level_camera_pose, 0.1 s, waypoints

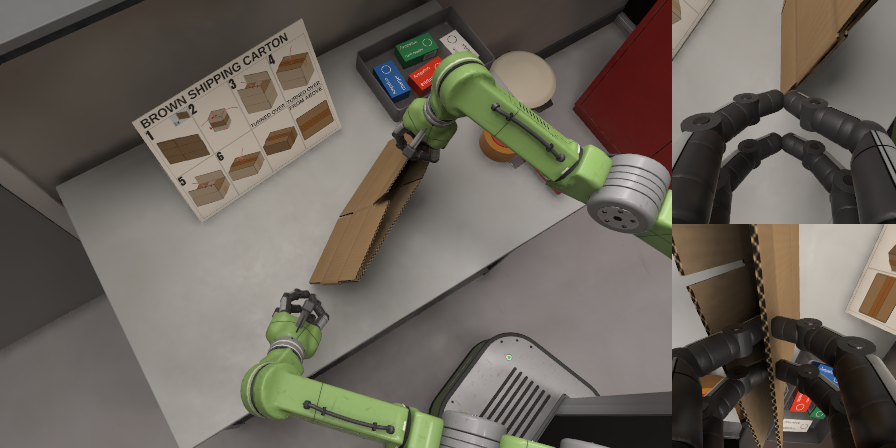R 163 949 498, -16 98 12, -82 -20 54, 0, tips 18 -16 144, 18 -3 142, -18 -2 142, -18 -15 144. L -42 1041 198, 15 74 65, 90 17 -40, 0, tips 18 6 146, 18 -7 146, -18 -8 146, -18 5 146. Base. Camera 2076, 2 94 33, 100 -2 0
R541737375484598512418480554000t500500500i500500500m500500500r500500500 L490760299515574565590517460000t500500500i500500500m500500500r500500500 B500500500

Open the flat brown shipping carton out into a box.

R542737378488599507417486554000t500516493i500479485m500477484r500524489 L493764303518572567586521453000t500496500i500504498m500504498r500497498
